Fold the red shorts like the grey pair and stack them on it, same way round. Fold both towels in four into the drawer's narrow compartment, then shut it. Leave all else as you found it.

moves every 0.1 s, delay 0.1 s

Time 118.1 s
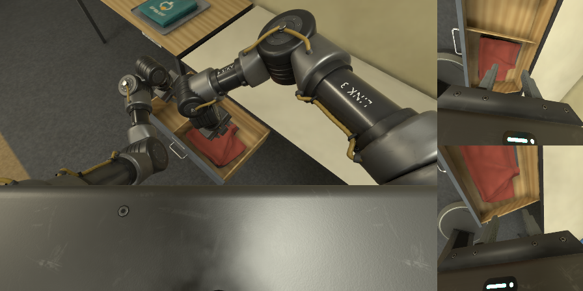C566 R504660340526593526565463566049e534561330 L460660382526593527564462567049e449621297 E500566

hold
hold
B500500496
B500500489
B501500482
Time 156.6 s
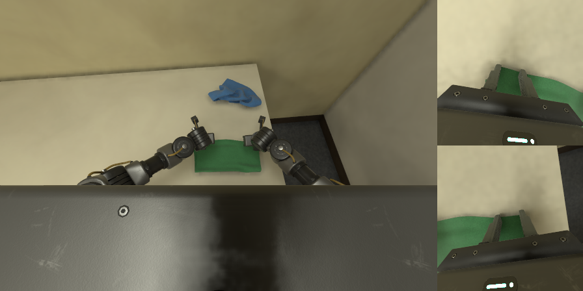C566 R540703350496591542600500509038e584635265 L480703351497591542600500509039e426632279 E500566

R500506500 L500505500
R500506500 L500506500
R500506500 L500506500
R500506500 L500506500
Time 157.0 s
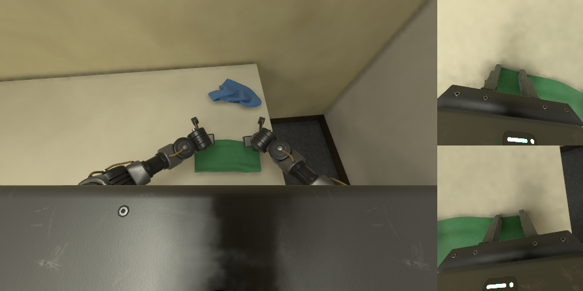C566 R540705350496591542600500509038e585634266 L480705351496591542600500509039e426632279 E500566

R500500500 L500500500
hold
hold
hold
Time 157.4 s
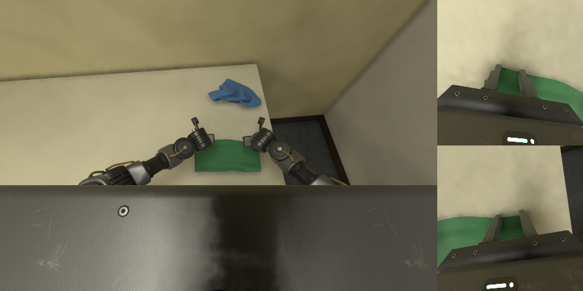C566 R540705350496591542600500509038e585634266 L480705351497591542600500509039e427632279 E500566

hold
hold
hold
R500501500 L500501500
R500502500 L500502499
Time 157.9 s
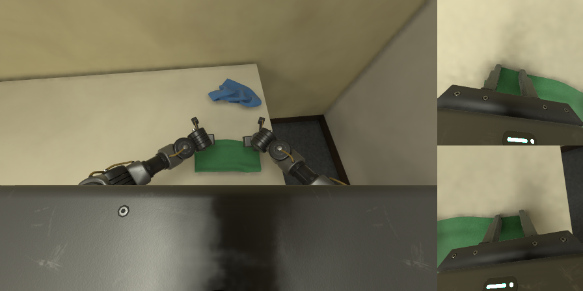C566 R540705350496591542600500509038e585635266 L480705351497591542600500509039e427632279 E500566

hold
R500502500500500500496 L500502500500500500497
L500503500
R500503500500500500496 L500503500500500500496
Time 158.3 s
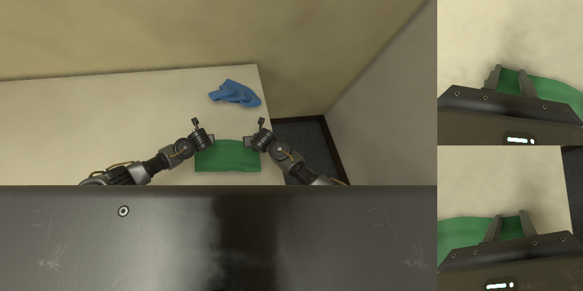C566 R540705350496591542600500509038e585635266 L481705351497591542600500509038e427632279 E500566

hold
R501503500500500500495 L499503500499500500495
R500503500 L500503500
R500503500499500499493 L500503500499500501493
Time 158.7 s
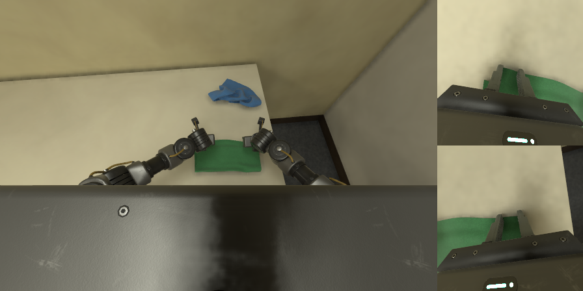C566 R540705351496590542600500509030e585635266 L481705351497591542600499509031e427632279 E500566

R499503500 L501503500
R498503500499500500496 L501503501500500500496
R498503500 L502503501500500500500
R498503499500501500493 L501503500500500500493
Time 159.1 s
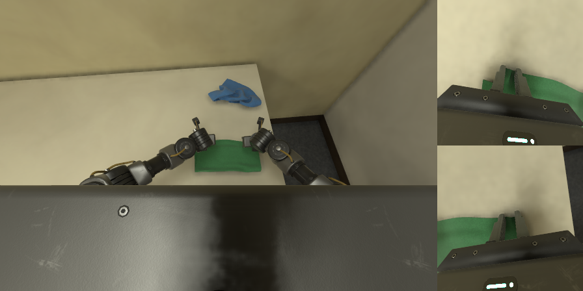C566 R539705351496591542600500509020e584635267 L482705351497591542600499509020e428632280 E500566

R497503499 L502502501
R498503500500500499496 L501503501499500500496
R497503500 L502503501
R498503500499500500496 L502503501500500501497
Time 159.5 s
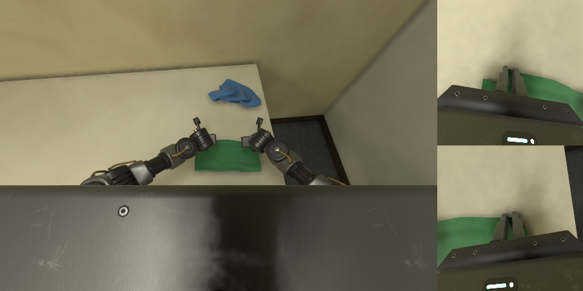C566 R538705350497590542600499509011e584635267 L483705351497591542600499509010e428632280 E500566

R497503500 L502502501
R498503500 L502503501
R497503500 L502503501
R497503500 L503503500
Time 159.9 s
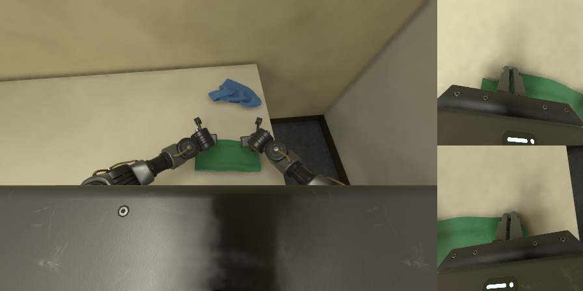C566 R537705350497591542600500508005e583635267 L483705352496590542600500509006e429631280 E500566

R497503500 L503502500
R497503500 L503503501
L503503501
hold
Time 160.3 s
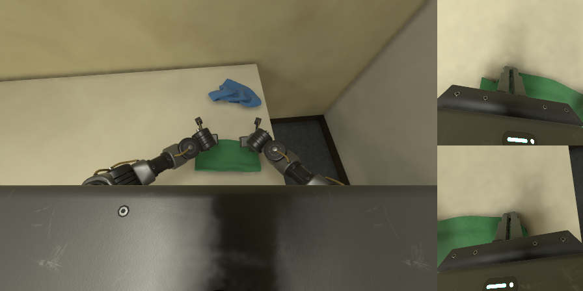C566 R536705350497591542600500508005e583635267 L484705352496590542600500509006e430631281 E500566

hold
hold
R499497498501500500500 L500496498
R499491495502500500500 L500490495501500500500
R500485493 L500484492502500500500
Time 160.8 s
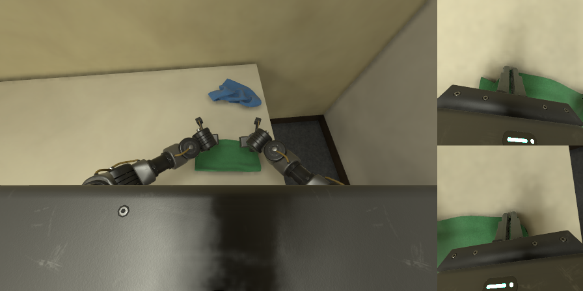C566 R536705350497591542600500508005e583635267 L485705351496591542600500509006e430631280 E500566

R500481492503500501500 L500480490503500500500
R500479490504500501500 L500479488503500500500
R500479488504500500500 L500479488504500500500
R499479487503500500500 L500479486504500500500
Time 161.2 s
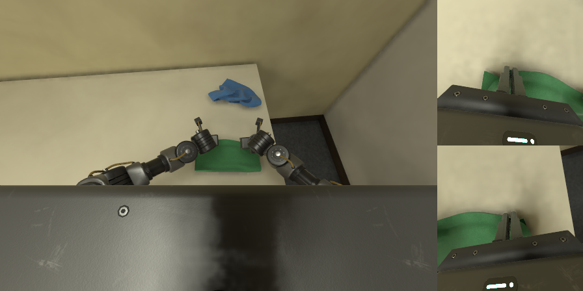C566 R536698347496589546600500508005e587635263 L485698347496589545600500509006e425632279 E500566

R500480487504500500500 L501478485504500500500
R500480486504500501500 L501479483503500500500
R500480483505500501500 L500480481504500501500
R500481481505500500500 L501480480505500501500
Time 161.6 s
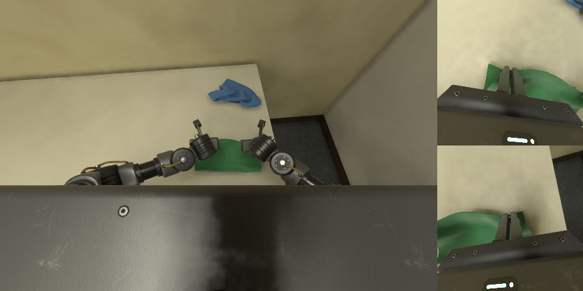C566 R536690341496586550600500509005e594633260 L485689341496587550600499508006e418630281 E500566

R500482480506499500500 L500481478506500501500
R499483479506499501500 L501481476506500500500
R499484477506500501500 L500482475506500500500
R500485474507500501500 L501483473506500501500
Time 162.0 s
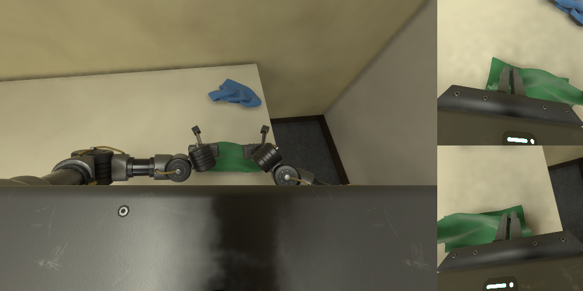C566 R536682333495582557600500509005e603629263 L485682333496582557600499508006e413622293 E500566

R501488474507500500500 L500485473506500501500
R502491474506501500500e485509494 L500489473506500501500
R500494475506501500500e482515475 L500492474505500501500e526480525
R500498475505501500500e486515463 L500496475504500501500e523490512
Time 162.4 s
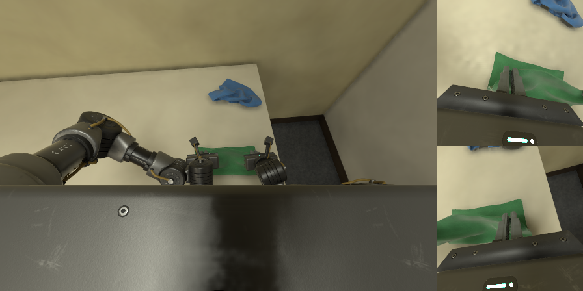C566 R536677323493577563600501510005e603628268 L485676322496577563600499508006e420608311 E500566

R501502478505501499500e490512461 L500500476504499501500e518498504
R500504479504501499500e494508463 L501504478504499500500e517503499
R500507481504500500500e497506464 L501507479503500500500e514507496
R500508484503500500500e499504467 L501509482502500501500e510509493
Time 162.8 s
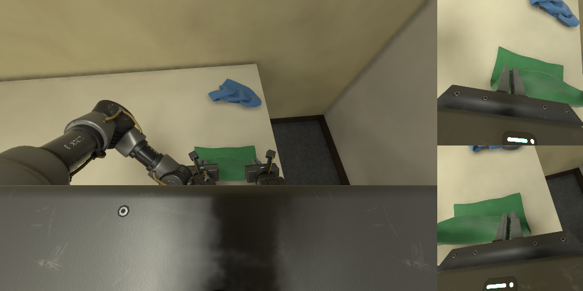C566 R536677314494573568600500509005e599632254 L485676313495573568600499509006e429605315 E500566

R500509485502500500500e499502470 L501509484502500501500e508510492
R499505490e499500482 L500505490
R500502495501500500500e500500492 L500502495
R500500500e500500499
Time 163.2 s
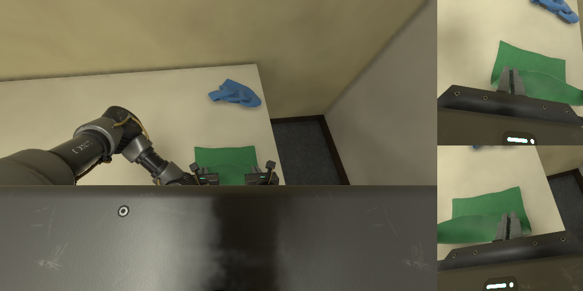C566 R536680308494571570600500509005e599633243 L485679307494571570600500508006e432608312 E500566

hold
hold
hold
hold
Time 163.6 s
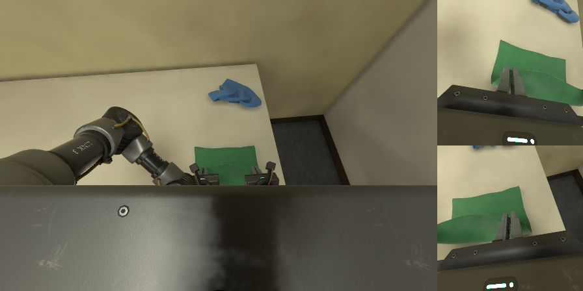C566 R536680308494571570600500509005e599633243 L485679307494571570600500508006e432609312 E500566

R499502506499500500500e499501502 L499502505498500500500
R499504512497500500500e498501503 L499505511497500500500
R498506516496500500500e497502505 L498507517496500499500e477504494
R497506517496500500500e497501509 L498508519496500499500
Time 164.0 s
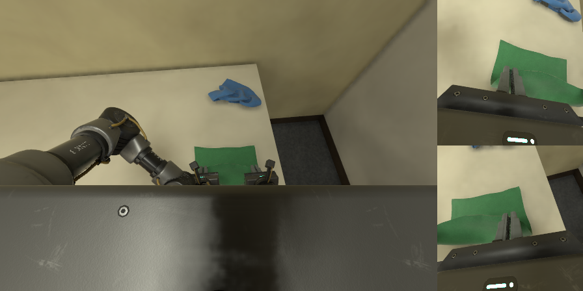C566 R536681311494572569600500509005e598634244 L485679309494572569600500508006e429609312 E500566

R497508519495500500500 L497509520495500499500
R497509521495500500500 L498510520495500500500
R498510522494500499500 L498511521494500499500
R498511522494500499500 L499512523494500499500
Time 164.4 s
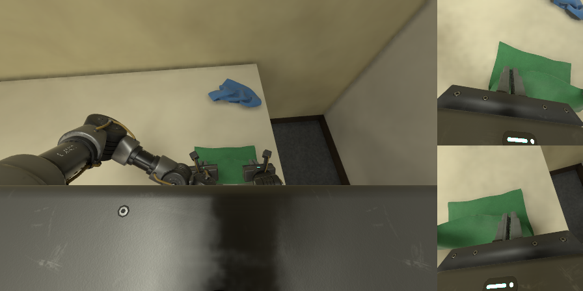C566 R535684318494576565600500509005e598634249 L484683316494577564600500509006e420612308 E500566

R498511523494500500500 L498512524494500499500
R498512523494500500500 L498513523494501499500
R498513522494499500500 L498514522495501499500
R498513521494499500500 L499515522495500499500
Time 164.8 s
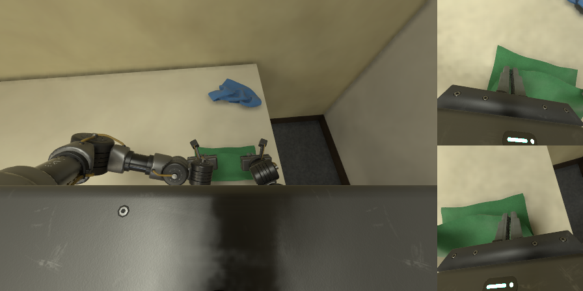C566 R534689327495581559600500508005e597633255 L483688325495582557600500509006e412618297 E500566

R498514521494500500500 L499516522495500500500
R498514520494500500500 L498516520495500500500
R498515519494500500500 L498516519495500499500
R499515517494500500500 L499516517495500499500
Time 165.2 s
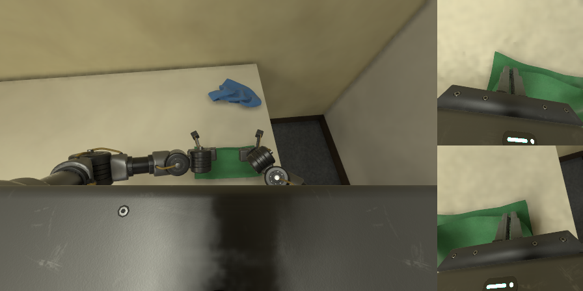C566 R533694335496585552600500508005e592635257 L482694334495586551600501509006e413624288 E500566

R498515515495500500500 L499516516495500499500
R499513513495500500500 L499514514496500499500
R499512512495500500500 L499513512496500499500
R499511510496500499500 L499511510496500500500
